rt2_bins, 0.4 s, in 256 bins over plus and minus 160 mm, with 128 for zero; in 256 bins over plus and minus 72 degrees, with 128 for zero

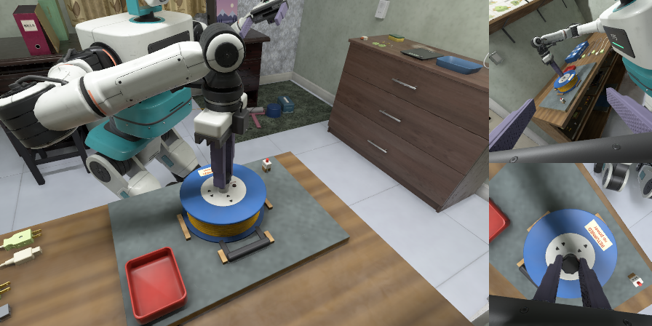R 481 -315 904, 0 0 -100, -6 100 0, 29. L 323 271 1068, 12 -96 -26, -91 0 -42, 128. Base. Camera 676 -695 1282, -29 73 -62, 92 40 4

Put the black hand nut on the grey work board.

0 95 89 134 128 128 83 254 128 128 128 128 128 128 0 128 128 128
